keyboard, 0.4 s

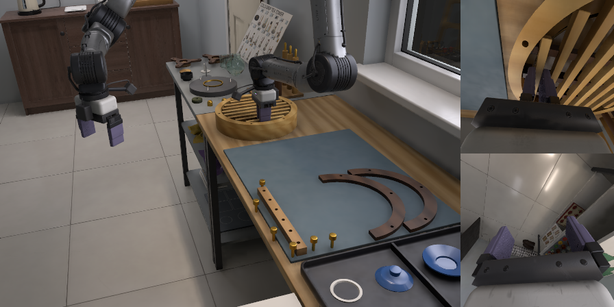R -341 471 1024, 0 100 0, 83 0 -56, 94. L 88 602 1407, 0 100 0, -28 0 96, 11. Base. Camera 669, -2 46 89, 100 4 0

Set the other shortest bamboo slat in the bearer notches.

L> z15
